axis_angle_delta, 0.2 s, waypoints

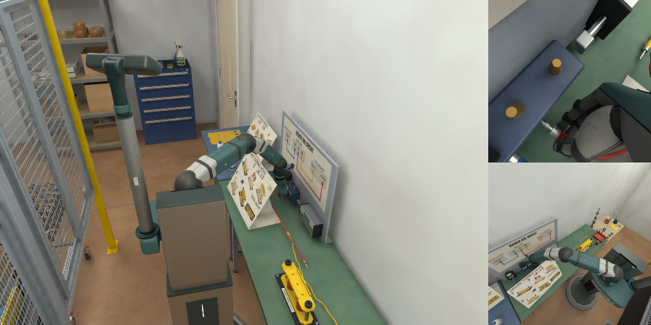R 447 -531 64, 63 -4 -77, -77 -4 -63, 9, tips 15 33 125, 23 56 125, 7 57 125. Base. Camera -1068 9 1234, 84 -18 -52, -21 -98 0

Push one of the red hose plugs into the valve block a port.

position: 0.0 -0.6 0.0; rotation: 0.57 -0.43 -0.70 0.1; gripper: 0.0; thumb: 0.4 3.5 -1.7; index: -0.3 -1.6 -0.7; middle: -0.2 -1.8 -0.9
base: 0.0 0.0 0.0
